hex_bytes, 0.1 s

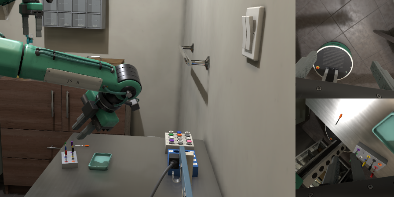R -176 315 894, -61 74 27, 50 63 -59, 22. L -474 86 1427, 0 100 0, 68 0 -74, 110. Camera 392, 1 23 97, 100 -4 0

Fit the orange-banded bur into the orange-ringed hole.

8657AF8337C27AF9A9C89800800800800800800000
